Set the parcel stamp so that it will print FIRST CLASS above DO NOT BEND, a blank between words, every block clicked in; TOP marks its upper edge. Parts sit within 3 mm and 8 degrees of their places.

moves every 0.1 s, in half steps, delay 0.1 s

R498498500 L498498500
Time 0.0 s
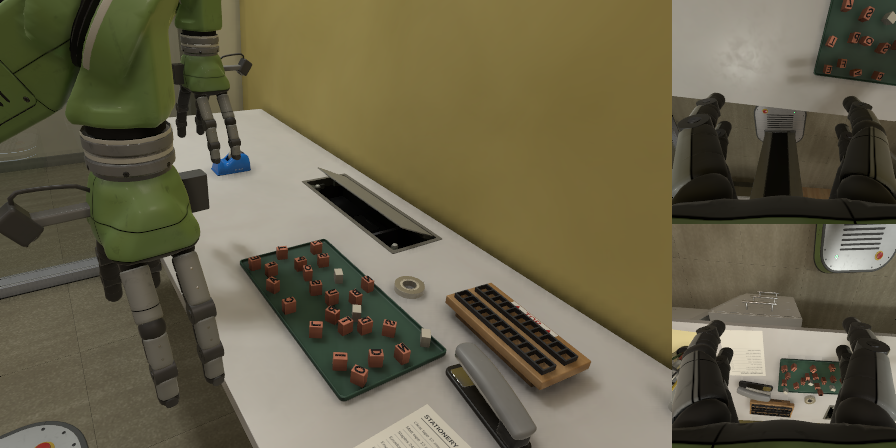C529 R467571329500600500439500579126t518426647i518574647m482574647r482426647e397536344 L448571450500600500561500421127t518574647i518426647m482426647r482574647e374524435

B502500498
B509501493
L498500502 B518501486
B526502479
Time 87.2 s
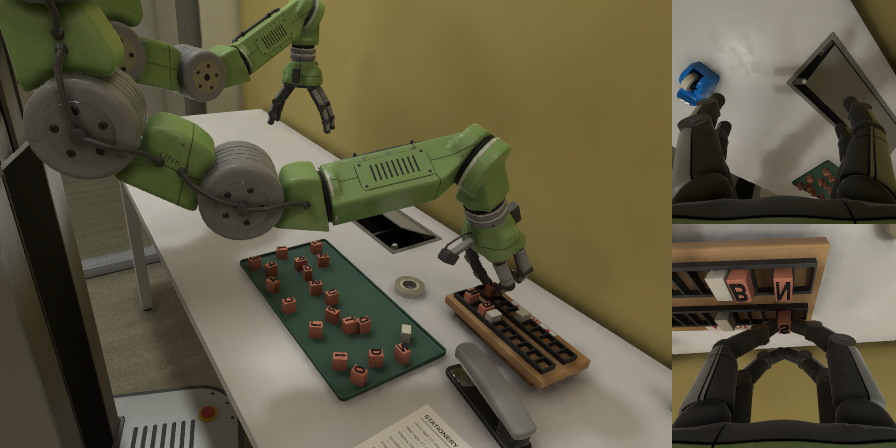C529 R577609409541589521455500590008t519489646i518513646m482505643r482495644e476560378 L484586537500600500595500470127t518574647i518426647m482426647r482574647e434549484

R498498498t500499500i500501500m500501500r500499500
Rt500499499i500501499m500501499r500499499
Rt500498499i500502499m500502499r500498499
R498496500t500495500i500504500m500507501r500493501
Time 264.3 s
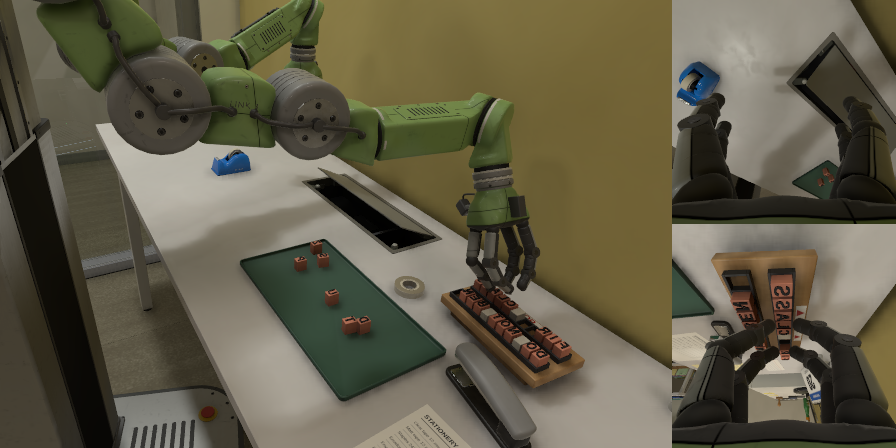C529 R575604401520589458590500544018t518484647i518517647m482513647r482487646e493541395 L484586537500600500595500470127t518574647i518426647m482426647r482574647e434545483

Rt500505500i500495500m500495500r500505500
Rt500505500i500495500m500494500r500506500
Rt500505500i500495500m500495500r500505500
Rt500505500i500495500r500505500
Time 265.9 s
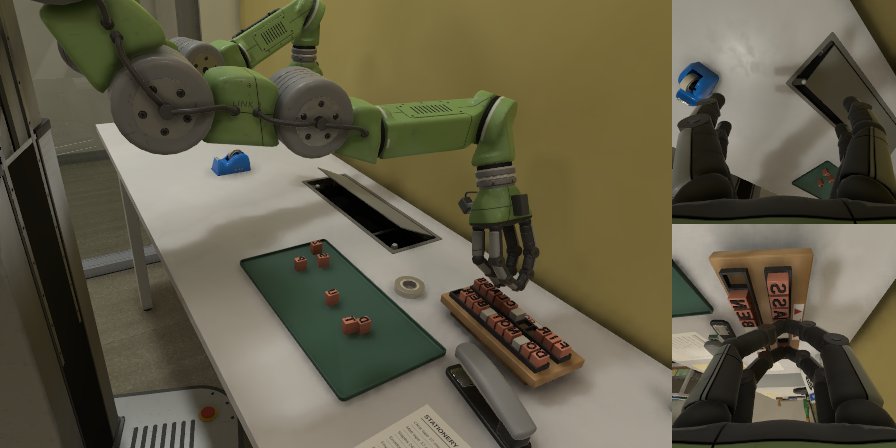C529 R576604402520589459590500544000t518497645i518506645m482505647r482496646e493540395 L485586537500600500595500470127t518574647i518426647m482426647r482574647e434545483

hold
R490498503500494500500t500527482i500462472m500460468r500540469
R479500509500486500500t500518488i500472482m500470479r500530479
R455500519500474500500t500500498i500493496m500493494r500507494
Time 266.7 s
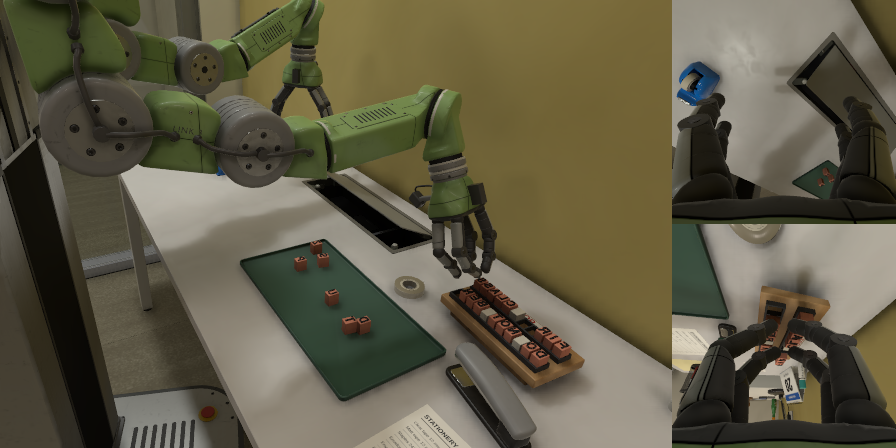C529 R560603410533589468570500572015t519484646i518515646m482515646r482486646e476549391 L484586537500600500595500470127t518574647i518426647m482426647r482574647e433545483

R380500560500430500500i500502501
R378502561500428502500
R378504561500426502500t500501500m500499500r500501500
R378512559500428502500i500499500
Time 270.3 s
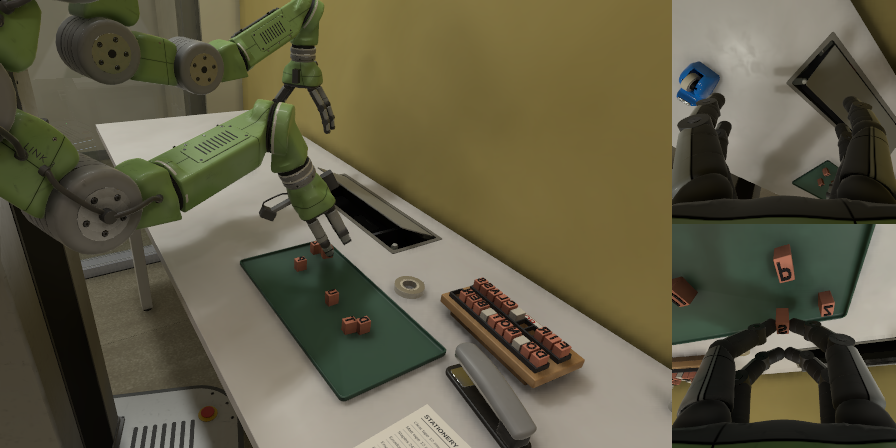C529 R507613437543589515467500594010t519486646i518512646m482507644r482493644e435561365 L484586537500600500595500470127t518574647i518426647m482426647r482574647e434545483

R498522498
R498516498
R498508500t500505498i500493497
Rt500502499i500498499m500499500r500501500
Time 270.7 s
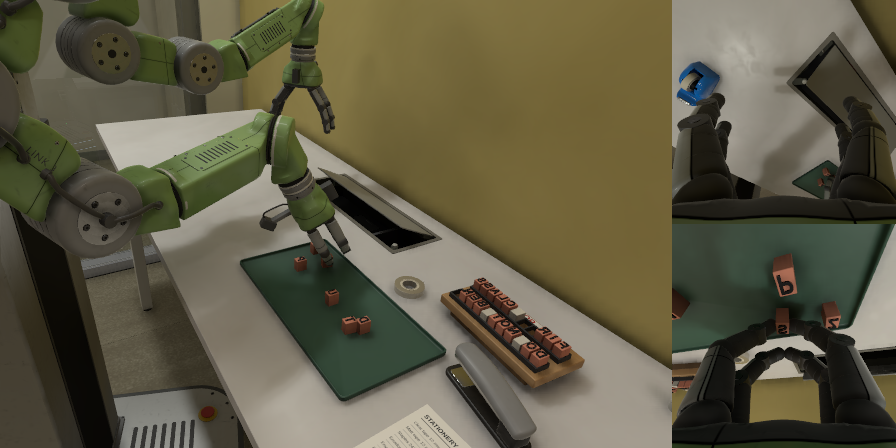C529 R508617437543589515467500594010t519486646i518512646m482507644r482493644e435562365 L484586537500600500595500470127t518574647i518426647m482426647r482574647e434545483

R498500498t500499500i500501500m500501500r500499500
Rt500498500i500501500m500502500r500498500
R498500498t500498500i500502500m500502500r500498500
Rt500498500i500502500m500503500r500497500
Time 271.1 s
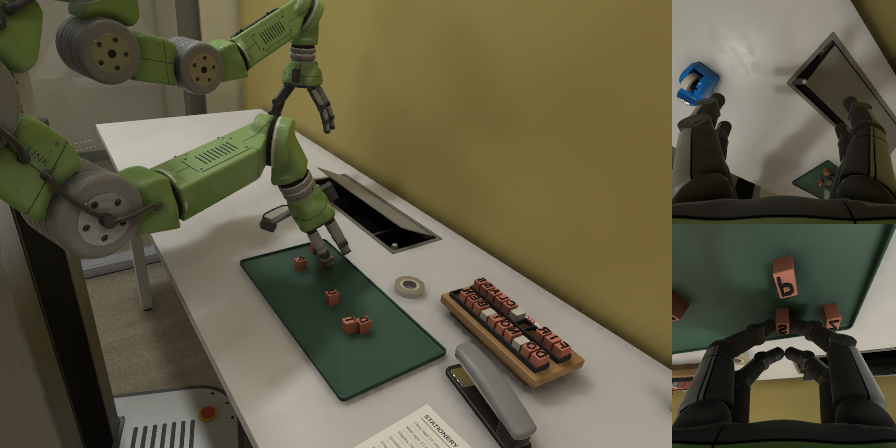C529 R508617437544589516467500594013t519484646i518514647m482508644r482492644e435562365 L484586537500600500595500470127t518574647i518426647m482426647r482574647e434545483

hold
Ri500503500m500505501r500494501
Ri500503500m500506502r500494502
R498490498m500506502r500494502
R498480498r500496502
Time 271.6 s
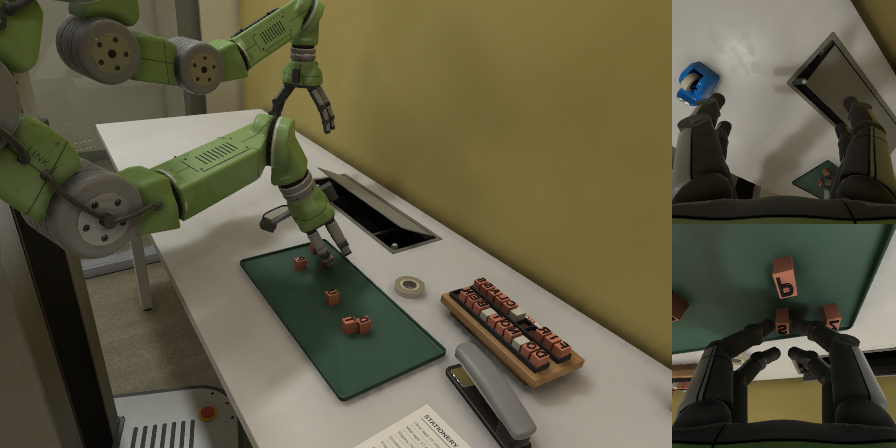C529 R508617437543589516467500594018t519483646i518517647m482513645r482487645e435562365 L484586537500600500595500470127t518574647i518426647m482426647r482574647e434545483

R498470500m500503501
R500468500t500499501
R500478500
Rr500499500
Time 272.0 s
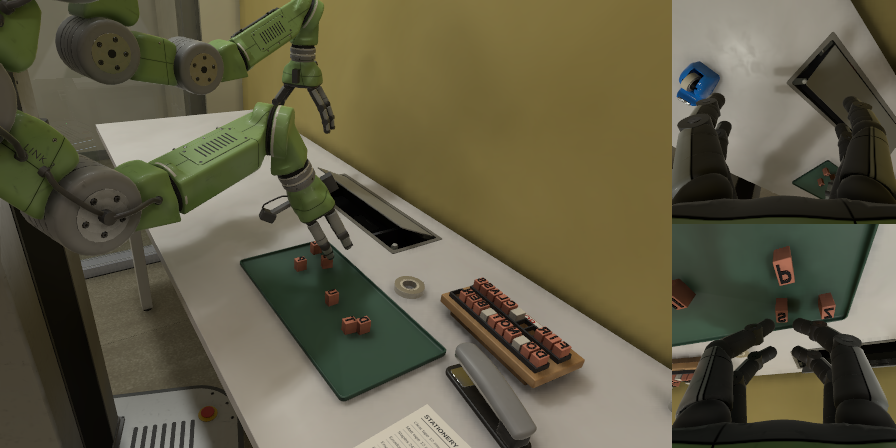C529 R507612437544589516467500594019t519482646i518518647m482517646r482483646e435561365 L484586537500600500595500470127t518574647i518426647m482426647r482574647e434545483

R498498498
hold
R498498498t500498500i500503500m500503500r500497500
R498492500500492500500t500497500
R498488500500482500500
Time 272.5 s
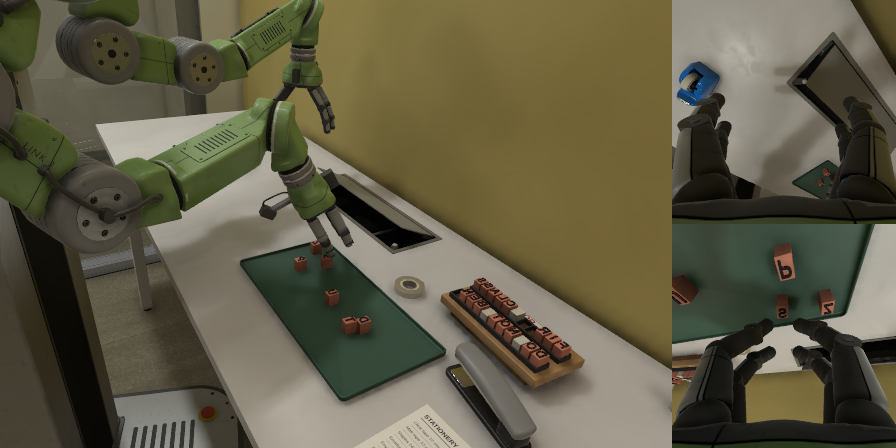C529 R508611437543589516466500594022t519481647i518519647m482519646r482481646e435561365 L484586537500600500595500470127t518574647i518426647m482426647r482574647e434545483

R498488500500464500500
R496492501500448500500
R496494501500430500500
R496498503500418500500
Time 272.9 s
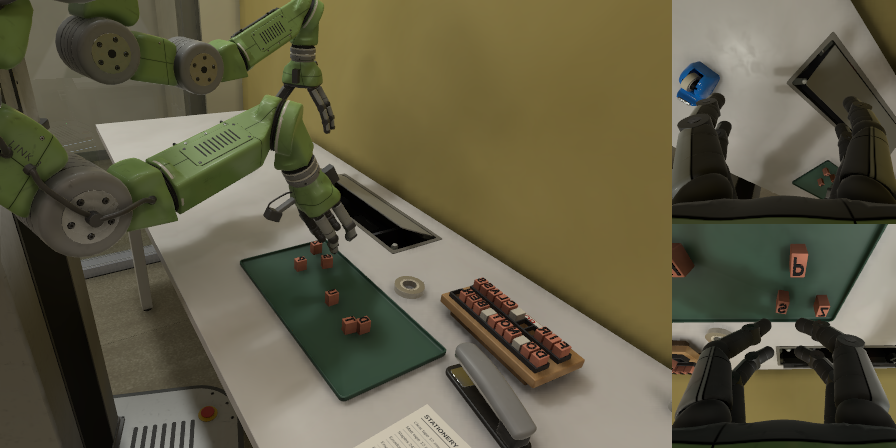C529 R507609438537589528440500580026t519479647i518521647m482521646r482479647e433560364 L484586537500600500595500470127t518574647i518426647m482426647r482574647e434545483

R494498501500410498500
R494498501500410498500
R494500501500410500500
R492502501500412500500
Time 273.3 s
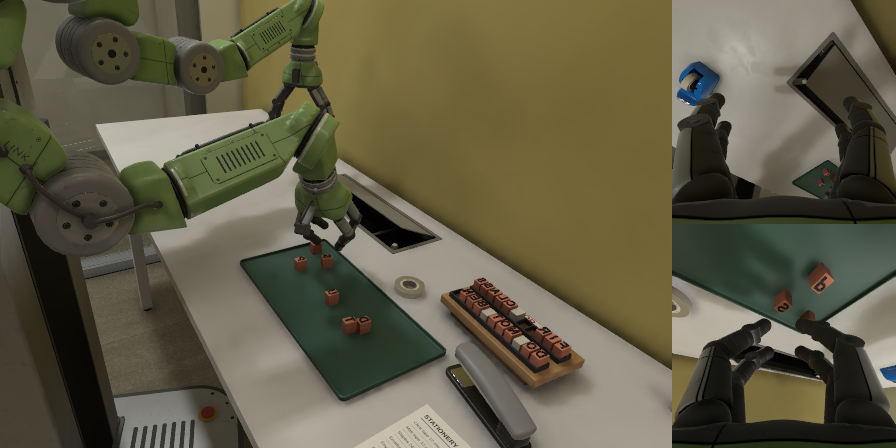C529 R505609439513589544404500528026t519479647i518521647m482521646r482479647e434561366 L484586537500600500595500470127t518574647i518426647m482426647r482574647e434545483

R494506499500422500500
R494508499500436500500
R494508497500454500500
R496506498500472500500
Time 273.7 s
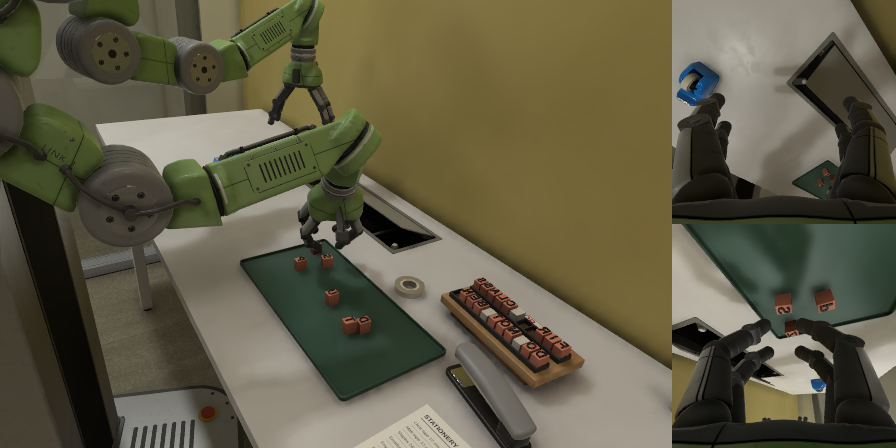C529 R504611440489589545403500476026t519479647i518521647m482521646r482479647e443561372 L485586537500600500595500470127t518574647i518426647m482426647r482574647e434545483

R498502498500488500500
R498500500500496500500
hold
R498498498
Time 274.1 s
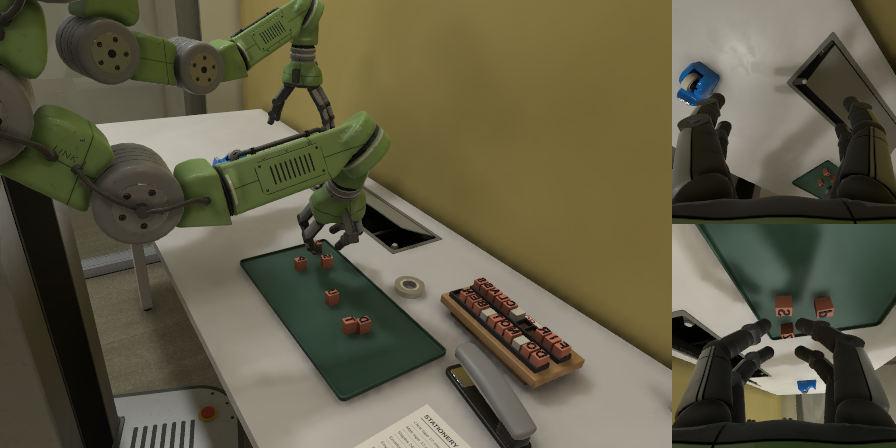C529 R503611440485589544406500467026t519479647i518521647m482521646r482479647e446561373 L484586537500600500595500470127t518574647i518426647m482426647r482574647e434545483

R498500498
R498512498500502500500
R499524496500504500500
R499526496
R498522498t500504500i500497500m500498500r500503500
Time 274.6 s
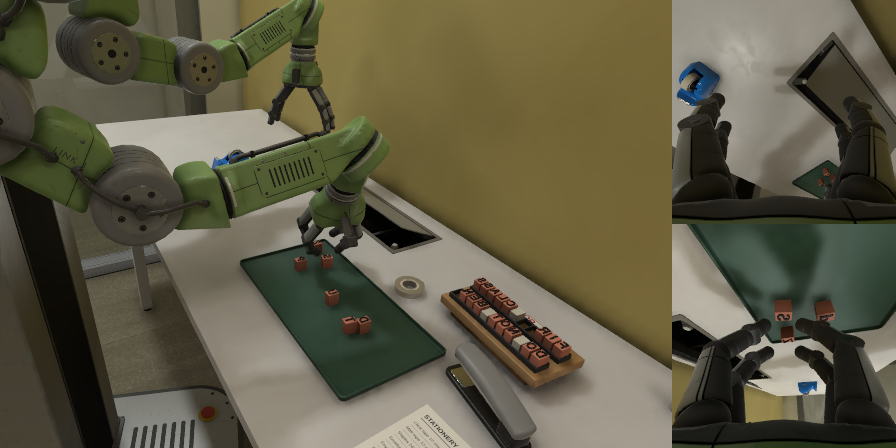C529 R503614439485589544405500468026t519479647i518521647m482521646r482479647e446562373 L484586537500600500595500470127t518574647i518426647m482426647r482574647e434545483

R498514498t500506500i500495500m500496500r500505500
Rt500506500i500495500m500496500
Ri500495500m500496500r500505500
Rt500503499i500497499m500498500r500502500
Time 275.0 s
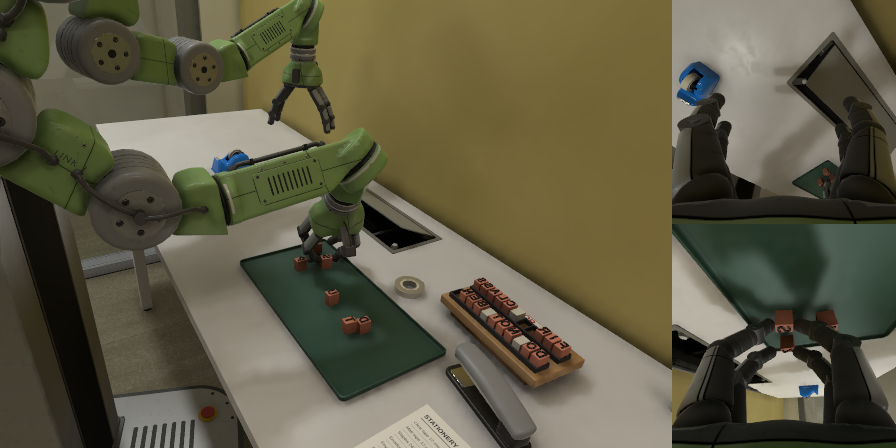C529 R503617439485589544405500469018t519483647i518518647m482518646r482483647e445563373 L484586537500600500595500470127t518574647i518426647m482426647r482574647e434545483

Rt500506498i500492497m500494498r500506498
R500500500t500508497i500489496m500492497r500508497
Rr500507497
R498498500t500509497i500488496m500495498r500506498
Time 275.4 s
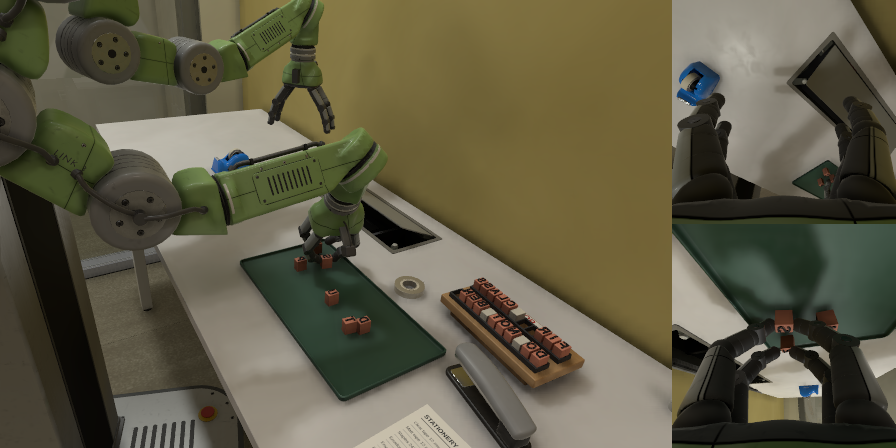C529 R503617439485589544405500469016t519485647i518517647m482512645r482489645e446563373 L484586537500600500595500470127t518574647i518426647m482426647r482574647e434545483

R498490498
R498482498
R498472498
R498462498
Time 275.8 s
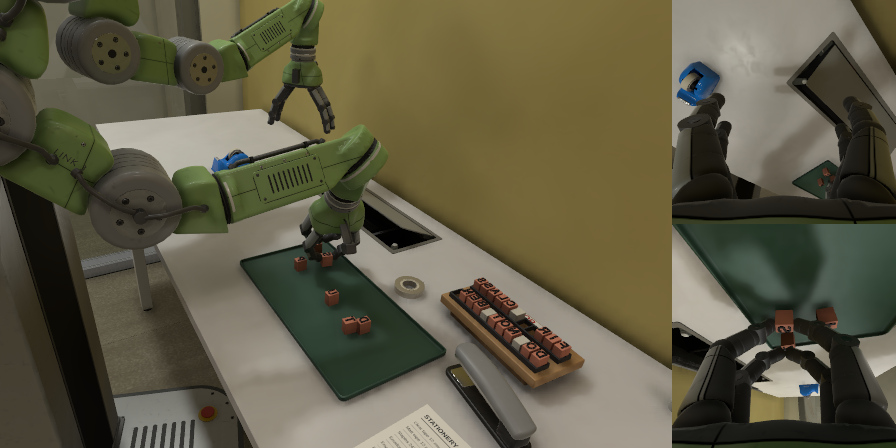C529 R503615439486589544405500469015t519485647i518517647m482508643r482494643e446562373 L484586537500600500595500470127t518574647i518426647m482426647r482574647e434545483

R504450497500506500500
R513444492500514500500
R527450481500528500500
R538464472500542500500
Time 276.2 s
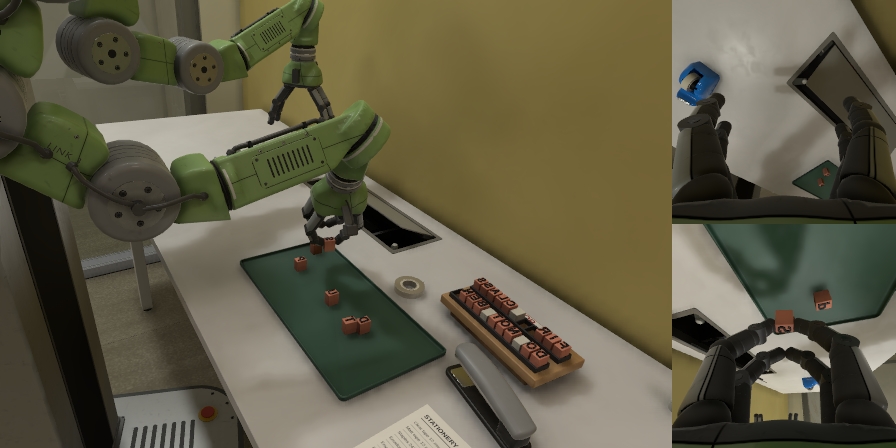C529 R505606438488589544404500473015t519485647i518517647m482508643r482494643e446559373 L484586537500600500595500470127t518574647i518426647m482426647r482574647e434545483

R553480464500558500500
R568490456500570500500
R577496449500580500500
R584498444500588500500
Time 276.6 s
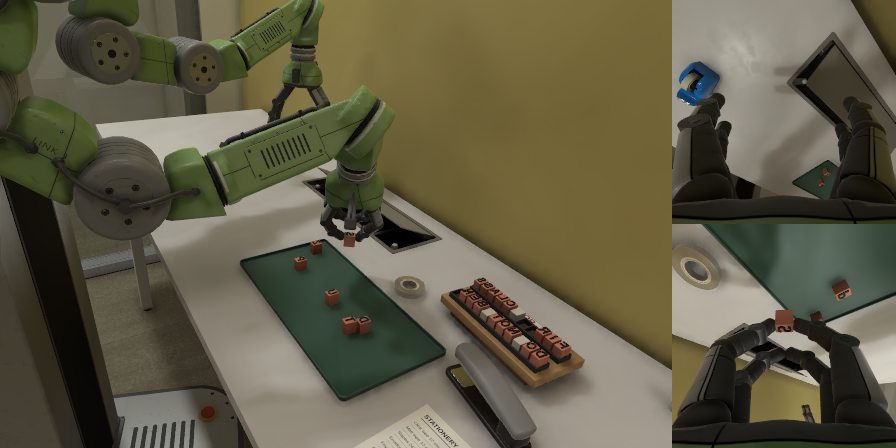C529 R516601432506589546401500513015t519485647i518517647m482508643r482494643e444559371 L484586537500600500595500470127t518574647i518426647m482426647r482574647e434545483

R584500442500590498500
R586500442498590498500
R584500440498592498500
R584498440498592498500
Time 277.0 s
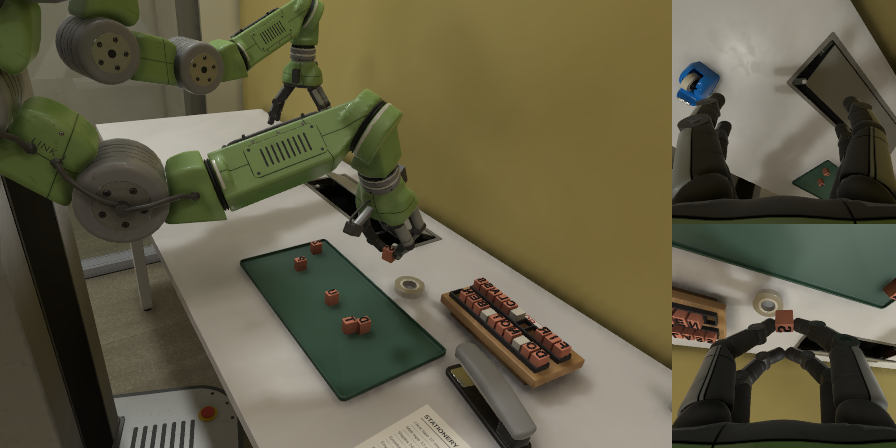C529 R535601420531589533428499570015t519485647i518517647m482508643r482494643e445559371 L484586537500600500595500470127t518574647i518426647m482426647r482574647e434545483

R582500440500590498500
R582500440500592498500
R580500439498592500500
R580498439498592500500
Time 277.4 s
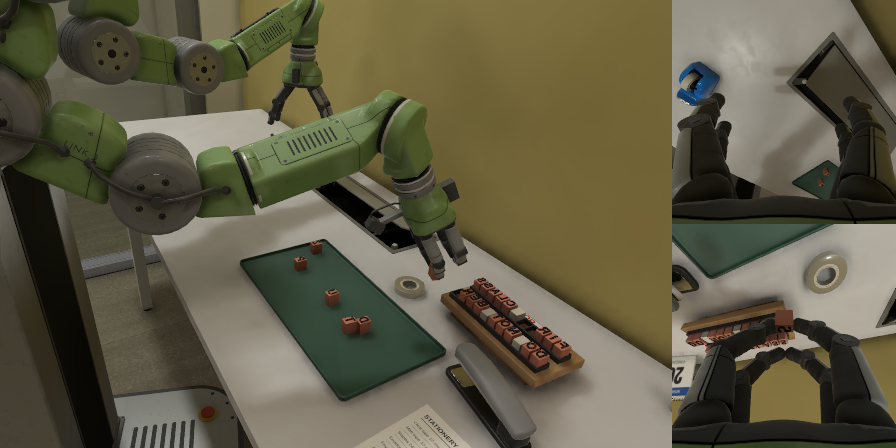C529 R554601407545589507486499599015t519485647i518517647m482508643r482494643e454557375 L484586537500600500595500470127t518574647i518426647m482426647r482574647e434545483

R578500439498592498500
R576502441498590498500
R572502442498586500500
R565502448498578500500
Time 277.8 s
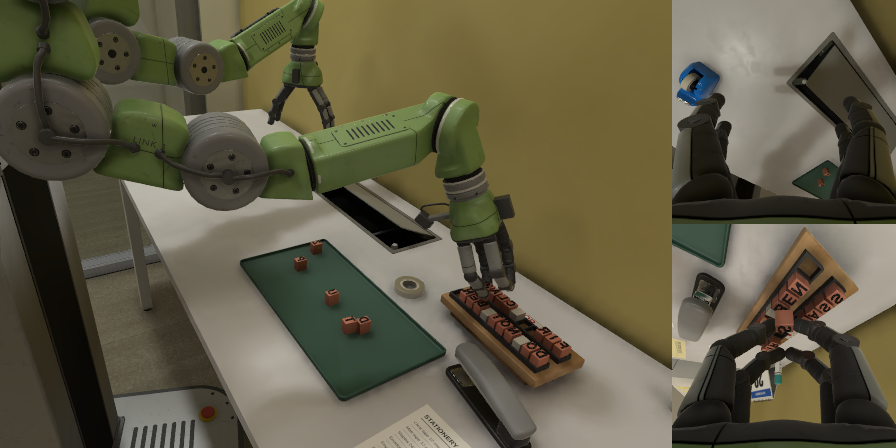C529 R571602393540589477551500586015t519485647i518517647m482508643r482494643e473551381 L484586537500600500595500470127t518574647i518426647m482426647r482574647e434545483

R552502458500564500500
R540502467500550498500
R525498477500534498500
R514496488500520500500
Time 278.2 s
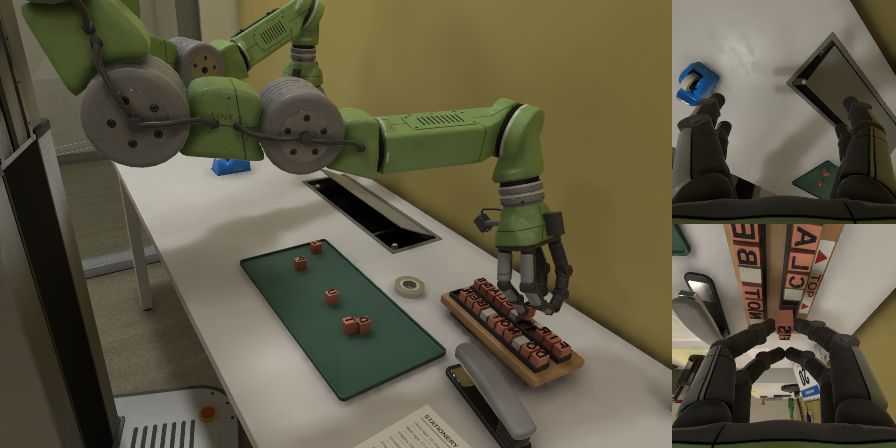C529 R582603384524589461585500553015t519485647i518517647m482508643r482494643e493540386 L485586537500600500595500470127t518574647i518426647m482426647r482574647e434545483

R505498495500508500500
R500500496
R498502498500500500500
hold
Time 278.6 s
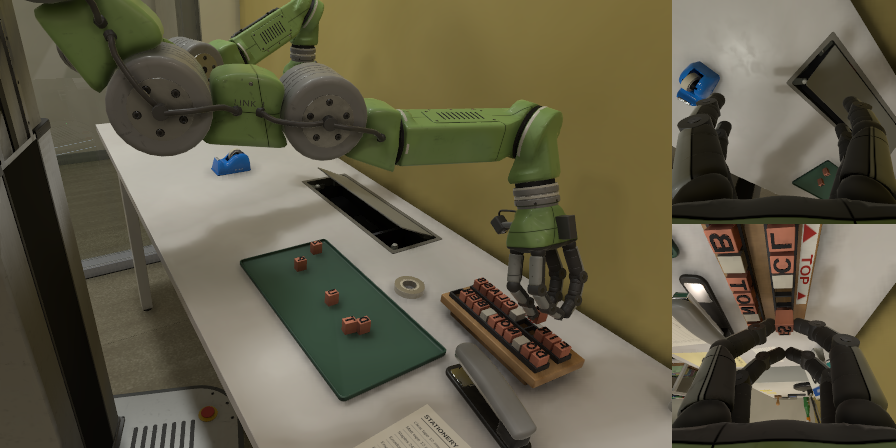C529 R584602382520589459589500545015t519485647i518517647m482508643r482494643e498537386 L484586537500600500595500470127t518574647i518426647m482426647r482574647e433545483

hold
hold
R496508500t500515493i500477490m500489495r500511495
R496516501t500525487i500464480m500476486r500523486
R496520501t500531482i500457472m500469479r500530478
